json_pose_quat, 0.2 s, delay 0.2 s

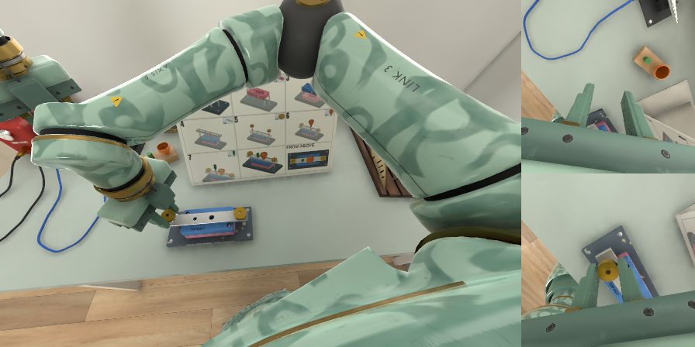R 408 82 85, 0 0 -100, 78 -63 0, 26. L 588 181 199, 0 0 -100, 48 -88 0, 38. Base. Camera 192 -32 431, 53 -26 -80, -43 -90 0
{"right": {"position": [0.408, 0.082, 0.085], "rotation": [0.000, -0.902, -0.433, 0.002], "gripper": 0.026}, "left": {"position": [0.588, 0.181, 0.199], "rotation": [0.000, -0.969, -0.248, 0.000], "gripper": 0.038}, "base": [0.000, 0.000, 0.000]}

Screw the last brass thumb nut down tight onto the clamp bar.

{"right": {"position": [0.407, 0.082, 0.075], "rotation": [0.001, -0.901, -0.433, 0.002], "gripper": 0.000}, "left": {"position": [0.588, 0.180, 0.199]}}
